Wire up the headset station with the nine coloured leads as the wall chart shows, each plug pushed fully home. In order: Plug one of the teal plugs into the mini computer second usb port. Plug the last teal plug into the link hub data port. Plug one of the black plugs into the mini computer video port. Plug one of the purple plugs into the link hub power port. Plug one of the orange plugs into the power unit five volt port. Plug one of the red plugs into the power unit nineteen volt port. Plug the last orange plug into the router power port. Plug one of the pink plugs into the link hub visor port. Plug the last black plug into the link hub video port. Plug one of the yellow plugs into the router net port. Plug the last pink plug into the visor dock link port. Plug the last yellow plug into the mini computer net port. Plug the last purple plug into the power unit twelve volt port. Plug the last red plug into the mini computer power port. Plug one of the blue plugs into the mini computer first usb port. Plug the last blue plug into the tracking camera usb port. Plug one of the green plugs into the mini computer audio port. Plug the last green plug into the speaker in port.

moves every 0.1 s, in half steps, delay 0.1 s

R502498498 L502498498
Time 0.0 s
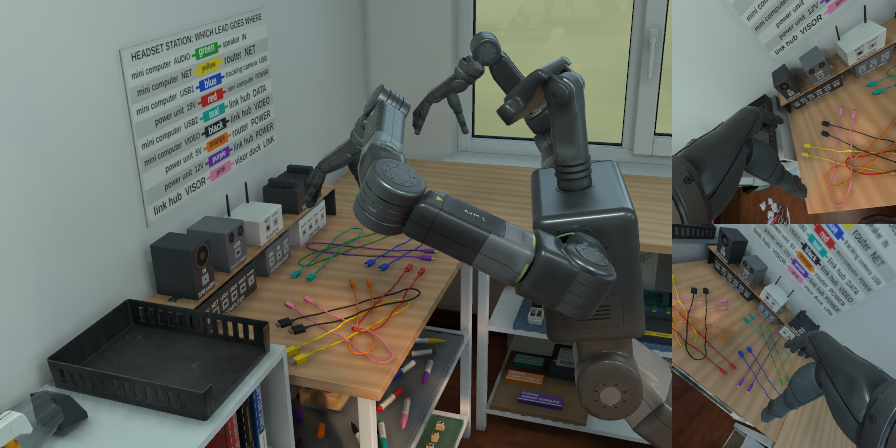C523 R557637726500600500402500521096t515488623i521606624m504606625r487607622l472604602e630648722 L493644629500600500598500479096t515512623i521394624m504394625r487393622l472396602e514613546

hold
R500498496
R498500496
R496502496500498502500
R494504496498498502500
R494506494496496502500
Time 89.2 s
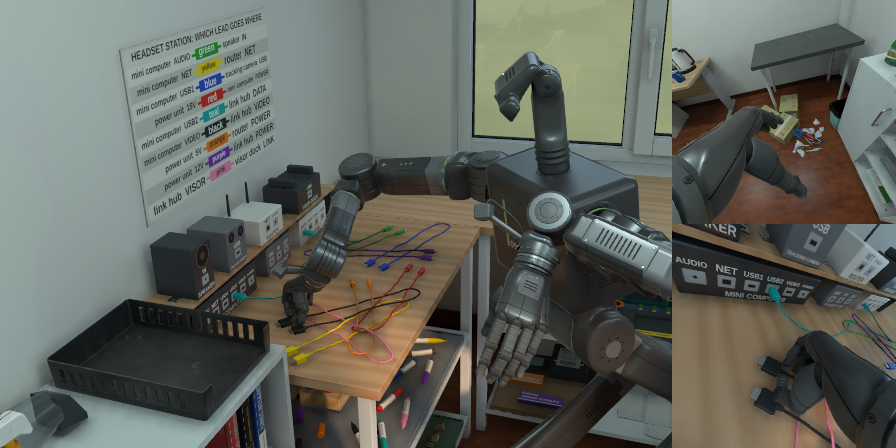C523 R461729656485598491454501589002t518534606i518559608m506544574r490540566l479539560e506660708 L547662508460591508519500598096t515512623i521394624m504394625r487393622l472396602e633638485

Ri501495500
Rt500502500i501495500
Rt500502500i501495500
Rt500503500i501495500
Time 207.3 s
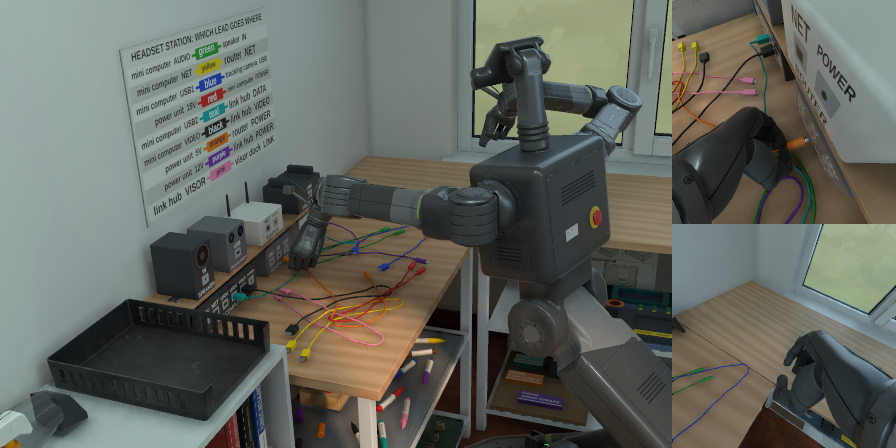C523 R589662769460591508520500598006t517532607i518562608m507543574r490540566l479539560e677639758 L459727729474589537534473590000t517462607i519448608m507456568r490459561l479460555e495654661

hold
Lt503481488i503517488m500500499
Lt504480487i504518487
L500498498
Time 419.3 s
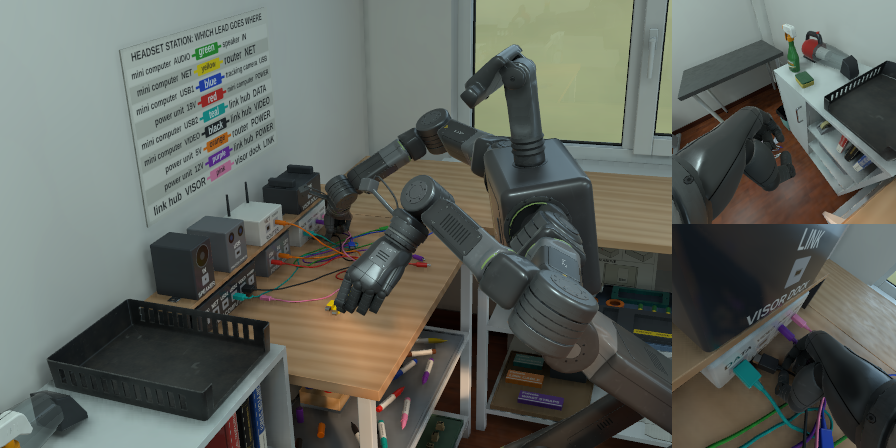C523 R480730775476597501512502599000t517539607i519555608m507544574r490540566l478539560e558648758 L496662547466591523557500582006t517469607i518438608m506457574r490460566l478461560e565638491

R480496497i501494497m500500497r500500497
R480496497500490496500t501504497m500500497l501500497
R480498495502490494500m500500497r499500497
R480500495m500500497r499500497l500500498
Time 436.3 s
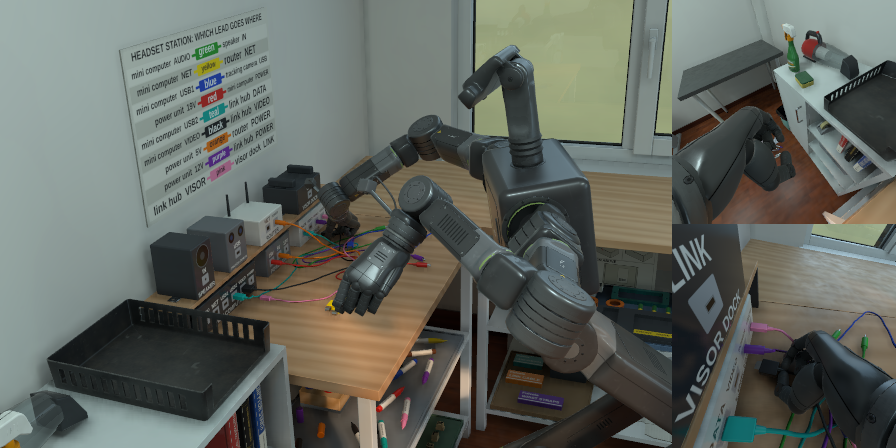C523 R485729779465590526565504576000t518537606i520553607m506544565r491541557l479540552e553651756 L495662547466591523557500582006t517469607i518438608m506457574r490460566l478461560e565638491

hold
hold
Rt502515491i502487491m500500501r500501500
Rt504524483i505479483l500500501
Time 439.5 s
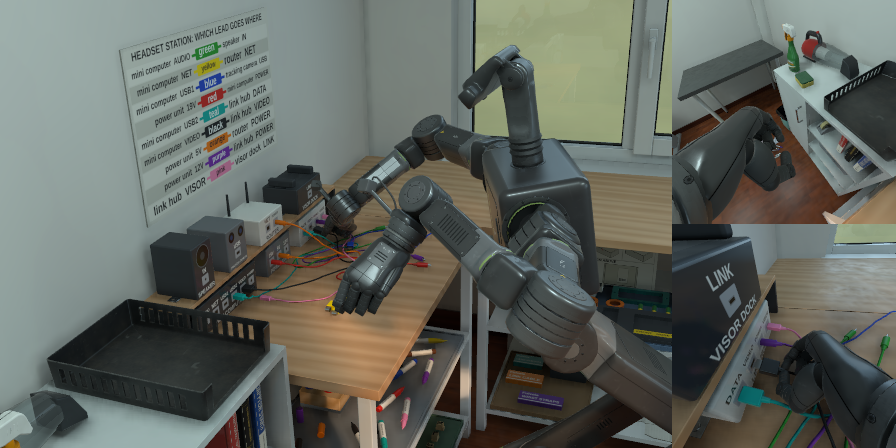C523 R479726776447579530551501586000t517539606i519553607m506545563r490543556l478542551e556651757 L495662547466591523557500582006t517469607i518438608m506457574r490460566l478461560e565638491

R496496500
hold
hold
R500496500
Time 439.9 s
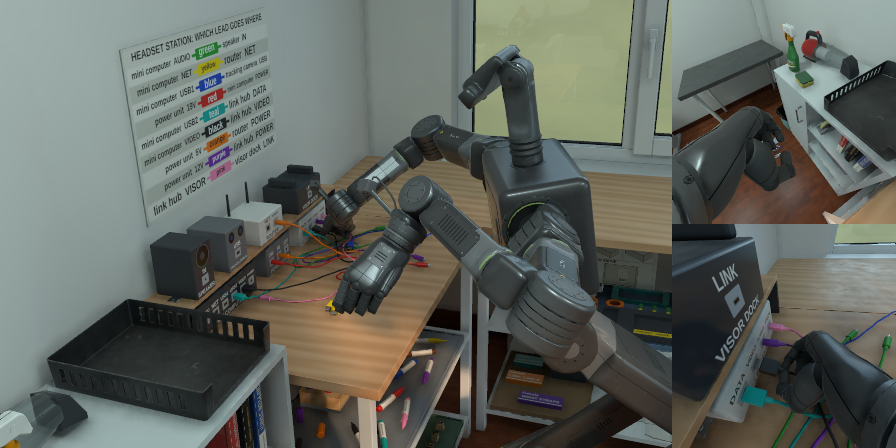C523 R478726776447579530551501586000t517539606i519553607m506545563r490543556l478542551e556651757 L495662547466591523557500582006t517469607i518438608m506457574r490460566l478461560e565638491

hold
R498496500
R498496500
hold
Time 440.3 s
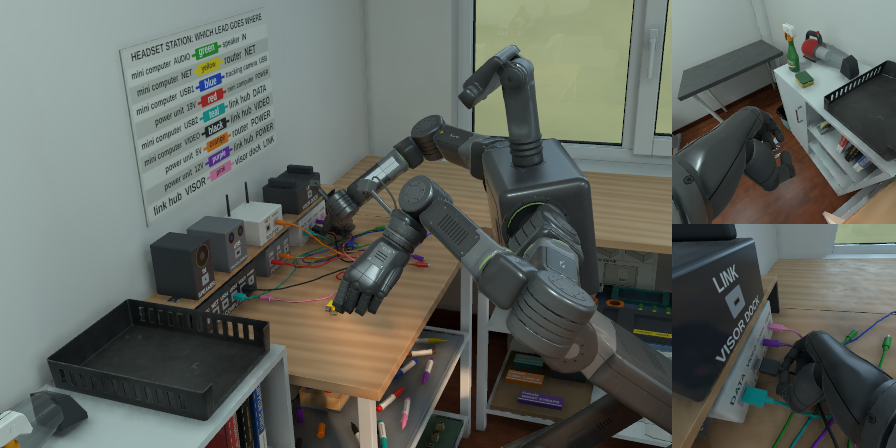C523 R478726776447579530551501586000t517539606i519553607m506545563r490543556l478542551e556651757 L495662547466591523557500582006t517469607i518438608m506457574r490460566l478461560e565638491

R498494500
hold
R498494500
R496494500
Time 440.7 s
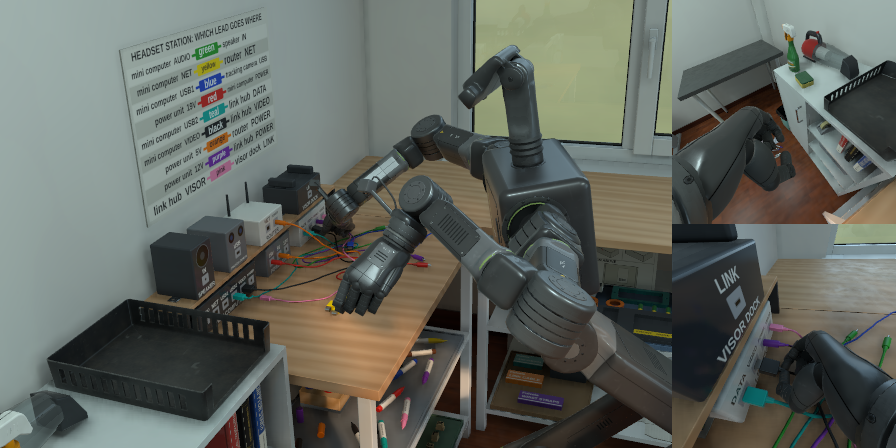C523 R478725776447579530551501586000t517539606i519553607m506545563r490543556l478542551e555651757 L495662547466591523557500582006t517469607i518438608m506457574r490460566l478461560e565638491

hold
hold
hold
R496494502498500498500
R496492502496500494500
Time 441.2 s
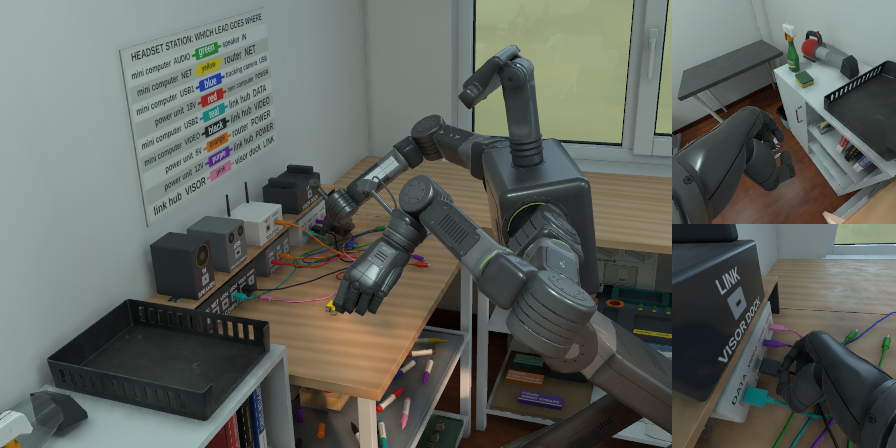C523 R478725776448580530552501586000t517539606i519553607m506545563r490543556l478542551e555651757 L495662547466591523557500582006t517469607i518438608m506457574r490460566l478461560e565638491

R496488502497498490500
R496488500495496488500
R494486502495496488500
R494488502495496490500
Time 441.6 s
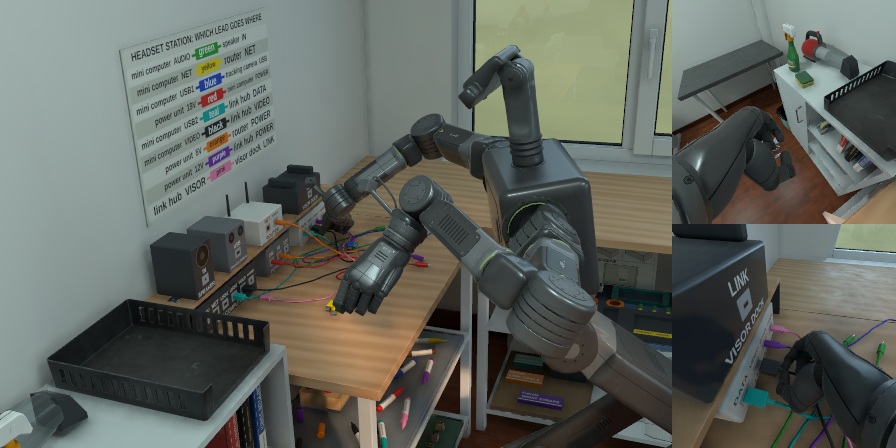C523 R478724776453584527550500586000t517540606i519553607m506545563r490543556l478542551e555650757 L495662547466591523557500582006t517469607i518438608m506457574r490460566l478461560e565638491

R492486501497494492500
R492488501496494494500
R492490501
hold
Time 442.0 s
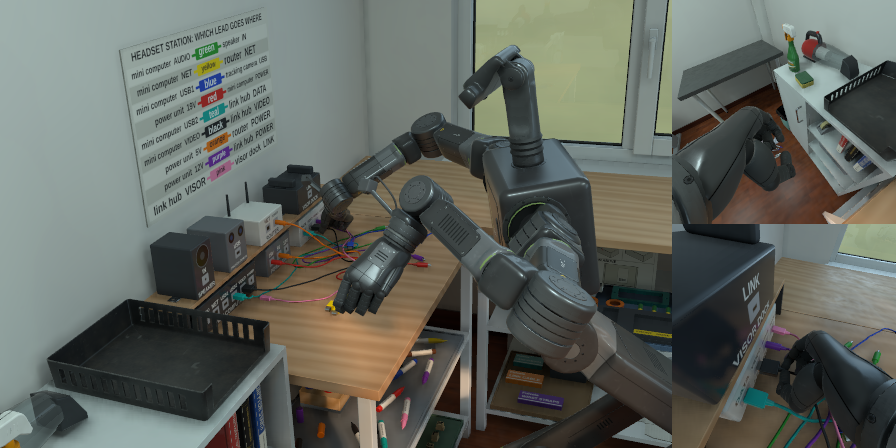C523 R478723776458588524548500588000t516540606i519553607m506545563r490543556l478542551e555649757 L495662547466591523557500582006t517469607i518438608m506457574r490460566l478461560e565638491

hold
hold
R488494501
R484494503e482492493
R480496502e484494493
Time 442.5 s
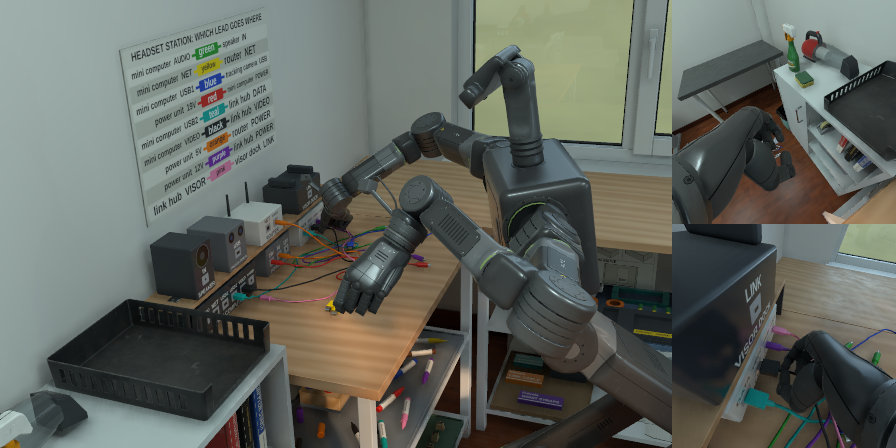C523 R478723776458588524548499588000t516540605i519553607m506545563r490543556l478542551e554649757 L496662547466591523557500582006t517469607i518438608m506457574r490460566l478461560e565638491

R478494504
R478496504
R476494504
hold
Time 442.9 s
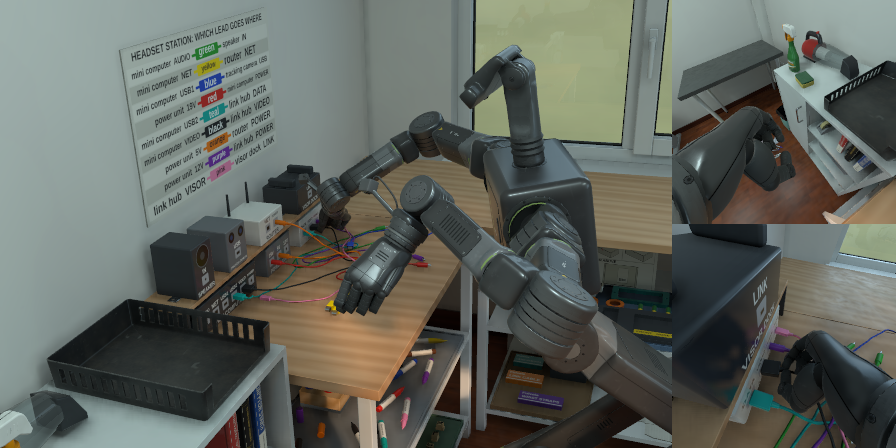C523 R476723777458588524548499588000t515541605i519554607m506545563r490543556l478542551e553649756 L496662547466591523557500582006t517469607i518438608m506457574r490460566l478461560e565638491

R482494503
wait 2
R480494501
R476492498
hold
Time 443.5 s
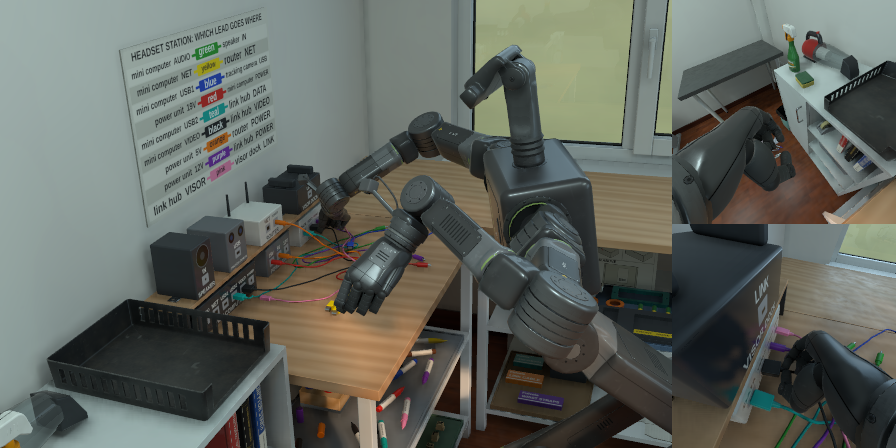C523 R476723777458588524548499588000t514541605i519554607m506545563r490543556l478542551e552649756 L496662547466591523557500582006t517469607i518438608m506457574r490460566l478461560e565638491

R476492500
Ri507472476
hold
hold
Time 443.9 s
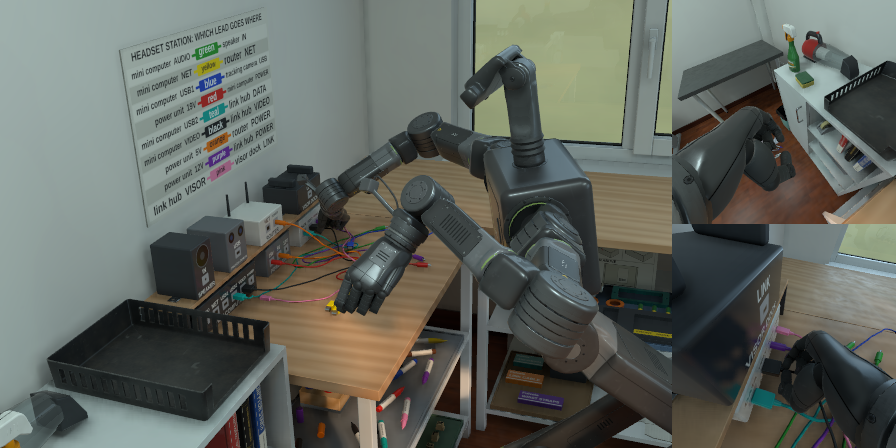C523 R476723776458588524549499587000t514541605i519555608m506545563r490543556l478542551e552649755 L496662547466591523557500582006t517469607i518438608m506457574r490460566l478461560e565638491

R490496501500498500500
R502498498t508525479i507472477
R504498498t506519486i505479484m500500502r500499502l500499501
R502498498t504504496i501494495m500497505r500499503l501499503
R500498498500500500500t503492502i499507500m500499509r500498508l501498507
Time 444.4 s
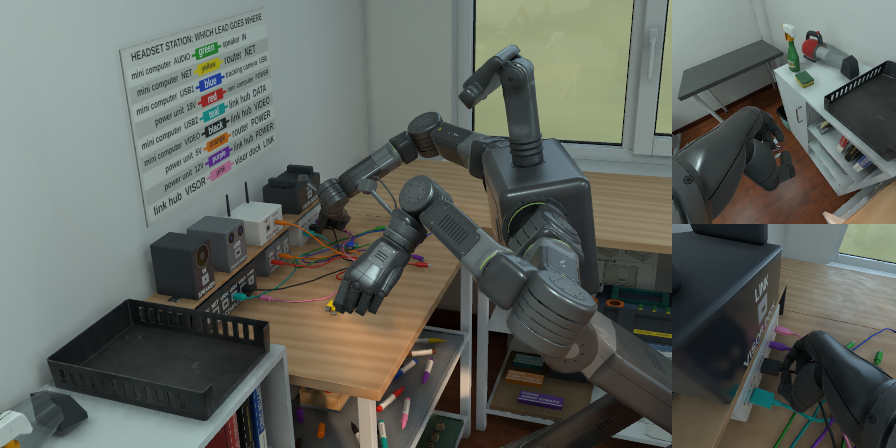C523 R476723776458588524548499588000t515541605i519554607m506545564r490543557l478541551e553649756 L495662547466591523557500582006t517469607i518438608m506457574r490460566l478461560e565638491

Rt503490502i499509500m500499508r500498507l501499505
Rt502490503i499509501
Rt500495501i499504501r500499503l500500502
Rm500500502
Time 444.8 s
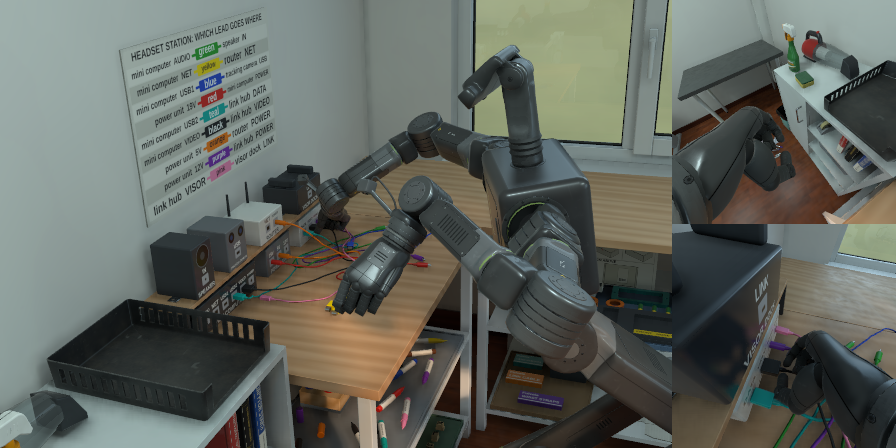C523 R476723776458588524549499587004t518533606i518562607m507543572r490541564l479540557e553649756 L495662547466591523557500582006t517469607i518438608m506457574r490460566l478461560e565638491

R498496496t500498500i500499500l500500502
R502490496
R508480495l500499501
R519468491
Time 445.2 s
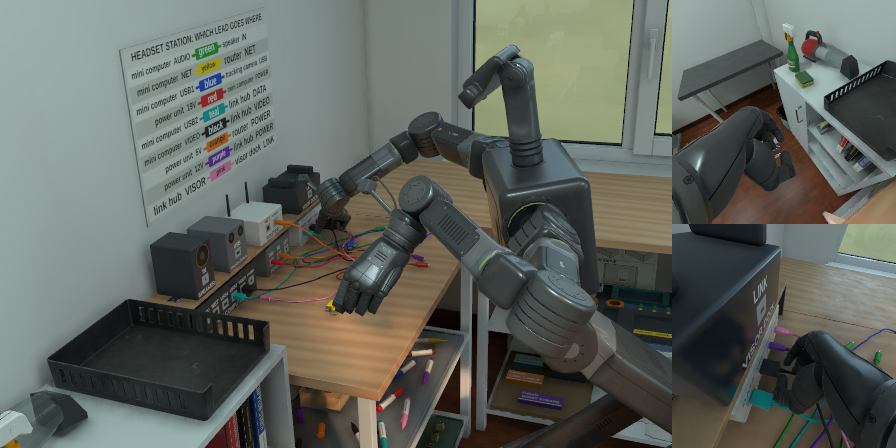C523 R477722776458588524548500587007t518531606i518563608m507543574r490540566l478540559e554648756 L495662547466591523557500582006t517469607i518438608m506457574r490460566l478461560e565638491

R529460486500500500500
R536460469500494500500t500501500
R540464453500488498500
R533472434498478496500
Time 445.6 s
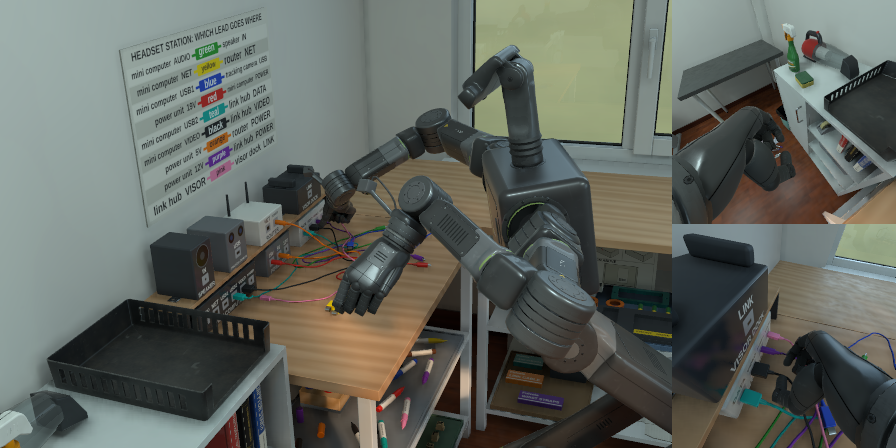C523 R481716773458588523547499588007t518530607i518563608m507543574r490540566l478539559e559647759 L495662547466591523557500582006t517469607i518438608m506457574r490460566l478461560e565638491

R526478422496470494500
R518484421496464494500
R511488429496462494500
R507492434499462492500e516492505
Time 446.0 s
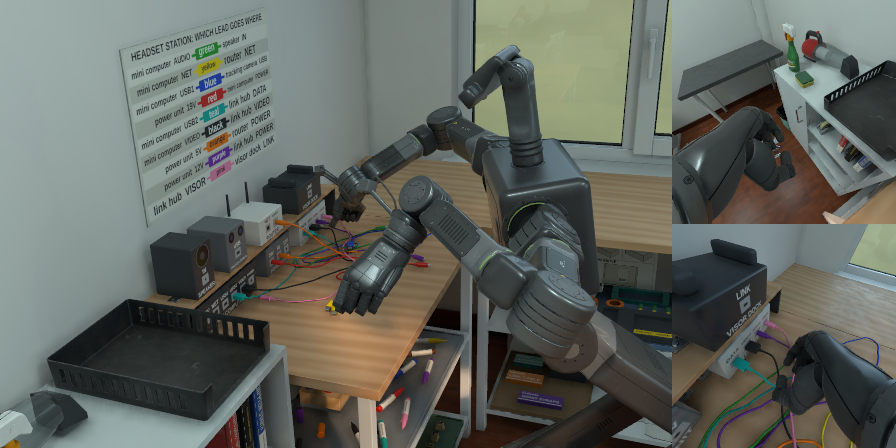C523 R487711757457590512527499596006t518531607i518563608m507543574r490540566l478539559e567646761 L495662547466591523557500582006t517469607i518438608m506457574r490460566l478461560e565638491

R507492436499460492500
R504492440499462492500
R504494442499462492500
R502494444501462492500
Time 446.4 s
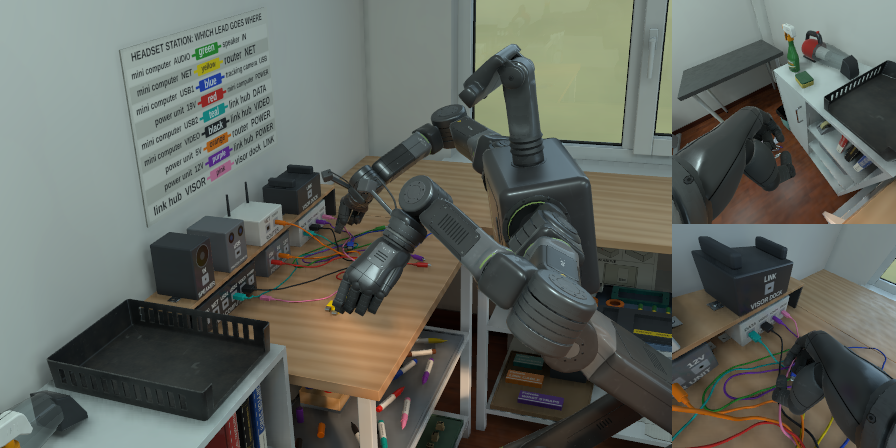C523 R488710744461592501501500600006t518531607i518563608m507543574r490540566l478539559e569645762 L495662547466591523557500582006t517469607i518438608m506457574r490460566l478461560e565638491

R502496444500460494500
R502496446500462494500
R502496446501462492500
R502498446503462492500
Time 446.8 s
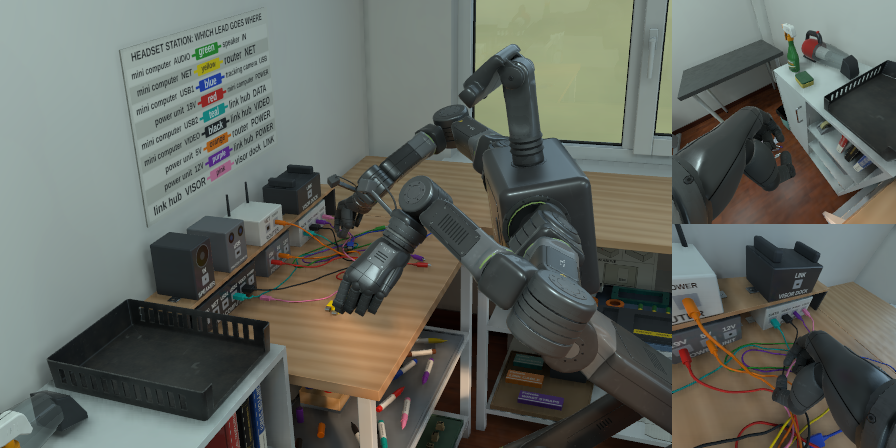C523 R489709733466594492474499597006t518531607i518563608m507543574r490540566l478539559e570645762 L495662547466591523557500582006t517469607i518438608m506457574r490460566l478461560e565638491

R500498446503460492500
R500498446503460492500
R498498446502462494500e488490497
R498500444502462494500
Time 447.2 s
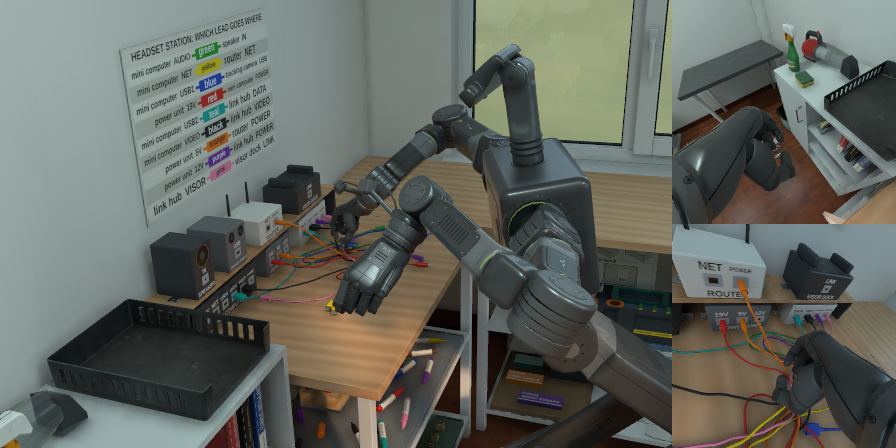C523 R489709722475596485449500586006t518531607i518563608m507543574r490540566l478539559e568645761 L495662547466591523557500582006t517469607i518438608m506457574r490460566l478461560e565638491

R498500444504462494500
R500500440504462494500
R498500440504462494500
R497502436504462494500
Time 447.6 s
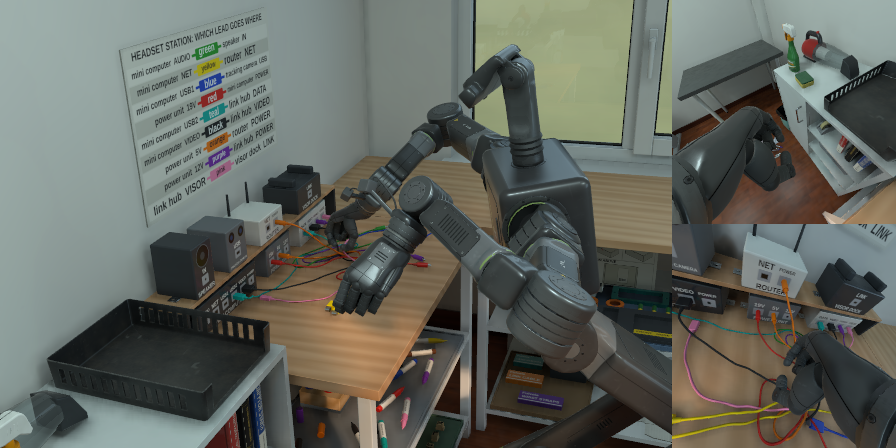C523 R489710710483597483429500570006t518531607i518563608m507543574r490540566l478539559e563643760 L495662547466591523557500582006t517469607i518438608m506457574r490460566l478461560e565638491

R497504432504462494500
R498506422506462496500e445484478
R496508417506462496500
R496514413504470498500
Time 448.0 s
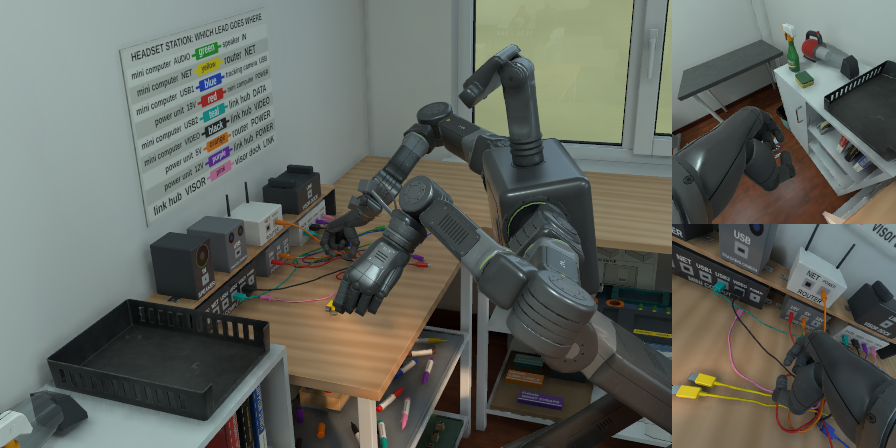C523 R489711696490598483413500549006t518531607i518563608m507543574r490540566l478539559e553641756 L495662547466591523557500582006t517469607i518438608m506457574r490460566l478461560e565638491

R496518417502482498500
R497526436
R497528456500498500500
R500518478
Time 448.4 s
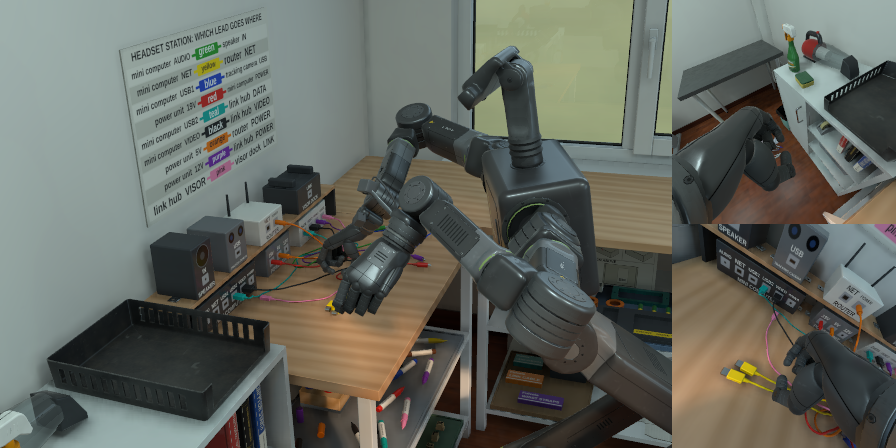C523 R489715682494599484408500539006t518531607i518563608m507543574r490540566l478539559e542641749 L495662547466591523557500582006t517469607i518438608m506457574r490460566l478461560e565638491

R501506492
hold
R502500502
hold
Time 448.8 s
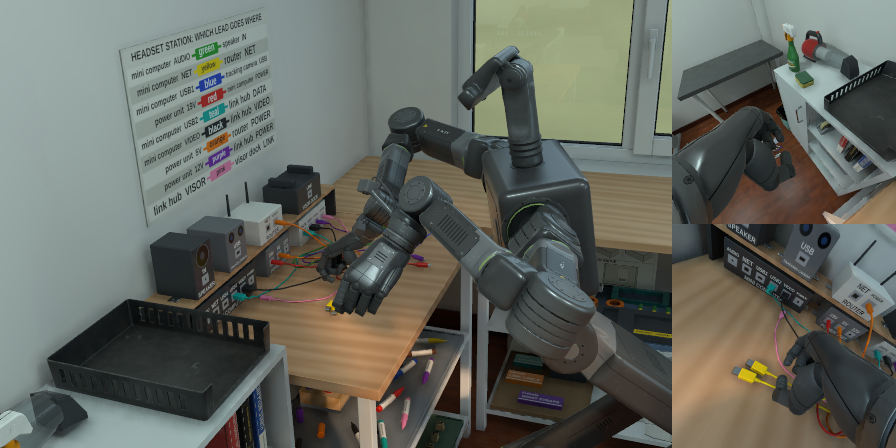C523 R488718679493599484408500539006t518531607i518563608m507543574r490540566l478539559e539643747 L495662547466591523557500582006t517469607i518438608m506457574r490460566l478461560e565638491

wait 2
R496508496t500501499i500499499
R492520493t500505498i501495498m500500498r500500499l501501499
R491534491500502500500t500501499i500498499m500501500r499500500l501500500
R490540495500504500500t500505498i501495498m500500498r500501498l501500499
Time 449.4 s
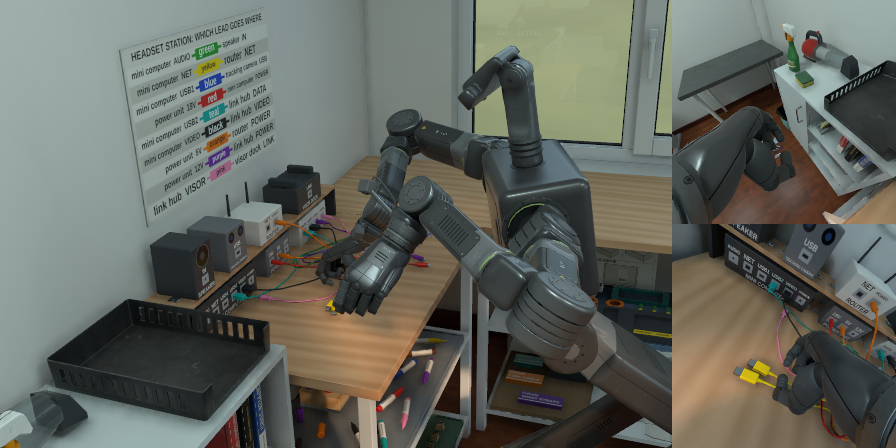C523 R487720678493599484408500539003t518534605i518560607m507543573r490540565l479539559e538644746 L495662547466591523557500582006t517469607i518438608m506457574r490460566l478461560e565638491

R492536497t500499501i500501501m500500501r500500501l500500501
R496526498500502500500e487512487
R498518496e489506489
R500518494e489506489
